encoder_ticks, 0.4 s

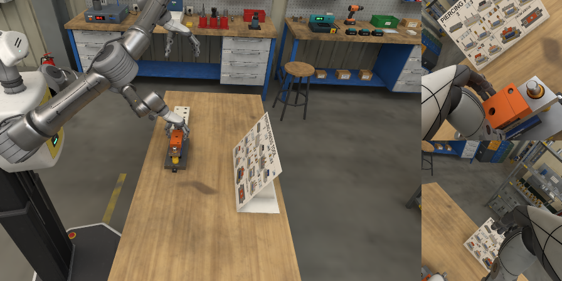R joints 121 22 -68 50 -100 92 -127, 659 129 573, 0 0 -100, 100 0 0, 104, tips 9 -10 133, 25 112 135, 7 113 135, -11 113 131. L joints 47 49 -59 120 34 -76 62, 622 141 126, -2 1 -100, -97 26 2, 63, tips 12 -12 134, 26 -91 135, 7 -91 135, -11 -46 62. Torso joints 832. Base. Camera 495 -1002 1031, 20 75 -63, 97 -24 3
3424,2303,1275,2618,915,3096,606,104,9,-10,133,25,112,135,7,113,135,-11,113,131,2588,2607,1373,3412,2433,1188,2750,63,12,-12,134,26,-91,135,7,-91,135,-11,-46,62,832,0,0,2048

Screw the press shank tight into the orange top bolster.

3424,2303,1275,2619,915,3096,606,104,9,-10,133,25,112,135,7,113,135,-11,113,131,2597,2616,1382,3422,2451,1181,2746,67,12,-9,134,26,-93,135,7,-92,135,-11,-44,70,832,0,0,2048
